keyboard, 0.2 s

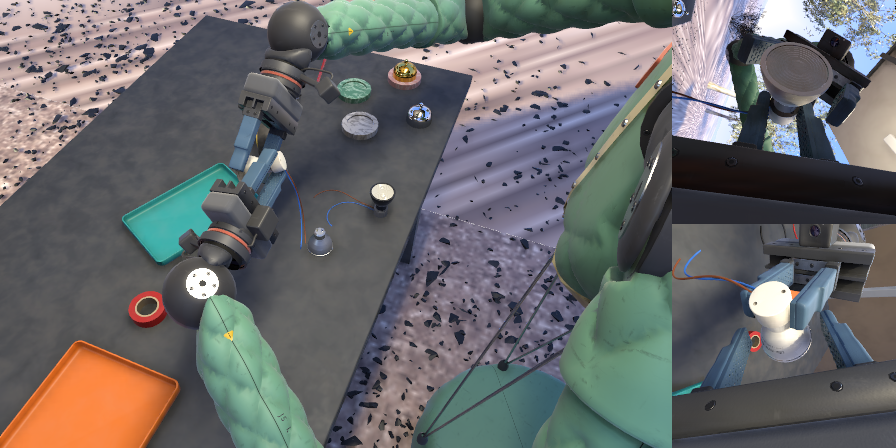R -120 535 546, -32 57 -76, -26 -82 -51, 70. L -87 525 540, 37 -14 92, -32 -95 -2, 27. Camera 816, 0 77 64, 100 0 0

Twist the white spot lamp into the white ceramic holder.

R> a1 r1 w2 L> x27
